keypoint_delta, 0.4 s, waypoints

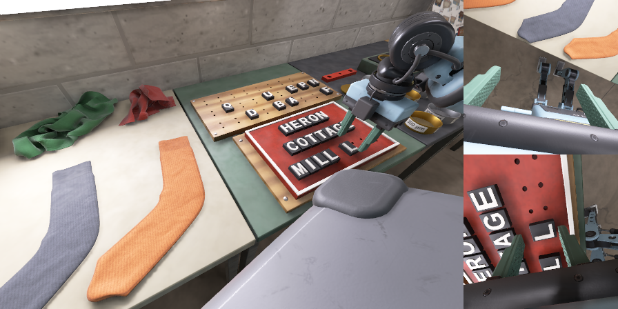R 293 308 329, 0 100 0, 45 0 -89, 50. L -303 37 -31, 0 100 0, 79 0 61, 110. Base. Head -38 48. Camera 1171, 0 74 67, 100 0 0

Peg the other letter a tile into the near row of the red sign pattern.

R428487622501499501501500501 L500500500 B500500500
